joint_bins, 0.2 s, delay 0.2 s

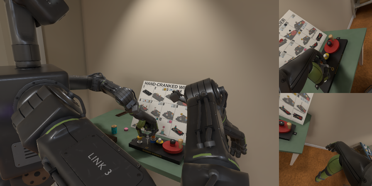R joints 40 76 -29 125 64 -79 42, 433 -332 967, -1 0 -100, 100 1 -1, 96, tips 15 -12 123, 21 106 124, 4 106 125, -13 107 122, -28 104 102. L joints 80 27 -93 117 43 -81 81, 438 15 870, -3 0 -100, -97 23 3, 3, tips 18 -34 106, 19 -58 108, 7 -45 64, -10 -42 58, -22 -41 52. Torso joints 380. Base. Camera 17 -589 1264, 52 82 -24, 85 -53 -1

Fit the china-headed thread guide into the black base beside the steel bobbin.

128 128 128 128 128 128 128 255 128 128 128 128 128 128 128 128 128 128 128 128 128 128 128 128 128 128 128 128 128 128 0 128 128 128 128 128 128 128 128 128 128 128 128 128 128 128 128 128 128 128
